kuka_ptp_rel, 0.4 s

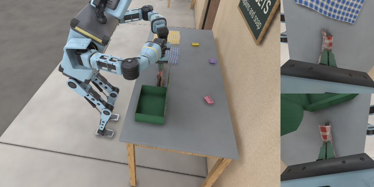R joints 122 24 -90 93 87 -88 -20, 542 -80 136, 11 1 -99, -99 1 -11, 2. L joints 126 23 -97 92 91 -84 -22, 547 82 137, 11 0 -99, 99 0 11, 2. Torso joints 387. Base. Camera 569 -1158 973, -11 69 -71, 99 16 0

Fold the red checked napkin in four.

R: PTP_REL {A1 -1.70, A2 2.89, A3 -2.79, A4 11.87, A5 -9.83, A6 3.50, A7 9.77}
R: GRIP(0.0)
L: PTP_REL {A1 -1.14, A2 3.24, A3 -2.72, A4 12.39, A5 -10.54, A6 4.41, A7 10.75}
L: GRIP(0.0)
